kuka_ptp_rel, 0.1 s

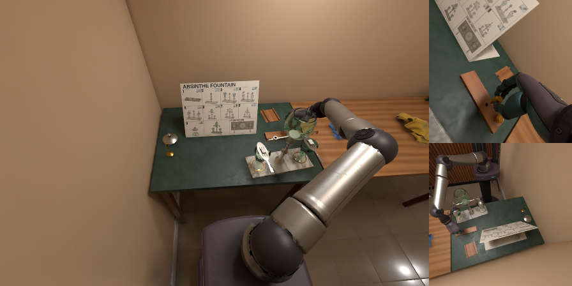R joints 57 74 44 52 -7 49 -71, 643 -329 92, 0 0 -100, 87 49 0, 12, tips 15 33 124, 25 60 125, 6 61 125, -10 42 56, -22 42 51. Torso joints 777. Base. Camera 17 145 795, 61 -5 -79, -8 -100 0

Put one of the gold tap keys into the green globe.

PTP_REL {A1 0.24, A2 -2.37, A3 -0.05, A4 0.76, A5 0.48, A6 0.80, A7 1.61}
GRIP(0.0)
